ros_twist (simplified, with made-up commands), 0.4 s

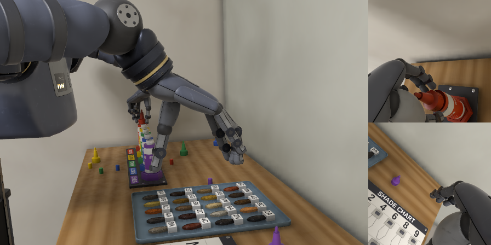R 406 -315 238, 0 0 -100, 96 30 0, 96, tips 15 -12 123, 21 106 124, 4 106 125, -13 107 122, -28 104 102. L 225 655 136, 0 0 -100, 72 -70 1, 37, tips 15 -21 124, 24 -72 126, 6 -73 125, -10 -40 67, -22 -39 60. Base. Camera 395 -870 395, 0 98 -18, 100 -1 -5

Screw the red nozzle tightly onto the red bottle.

right_twist: {linear: {x: 0.000, y: 0.000, z: 0.000}, angular: {x: 0.00, y: 0.00, z: 0.00}}
right_gripper: {position: 0.096}
right_thumb: {thumb_x: 0.000, thumb_y: 0.000, thumb_z: 0.000}
right_index: {index_x: 0.000, index_y: 0.000, index_z: 0.000}
right_middle: {middle_x: 0.000, middle_y: 0.000, middle_z: 0.000}
right_ring: {ring_x: 0.000, ring_y: 0.000, ring_z: 0.000}
right_little: {little_x: 0.000, little_y: 0.000, little_z: 0.000}
left_twist: {linear: {x: 0.000, y: 0.000, z: 0.000}, angular: {x: 0.00, y: 0.00, z: 0.00}}
left_gripper: {position: 0.026}
left_thumb: {thumb_x: 0.000, thumb_y: -0.012, thumb_z: 0.000}
left_index: {index_x: 0.000, index_y: 0.018, index_z: 0.000}
left_middle: {middle_x: 0.000, middle_y: 0.012, middle_z: 0.000}
left_ring: {ring_x: 0.000, ring_y: 0.000, ring_z: 0.000}
left_little: {little_x: 0.000, little_y: 0.000, little_z: 0.000}
cmd_vel: {linear: {x: 0.000, y: 0.000}, angular: {z: 0.000}}
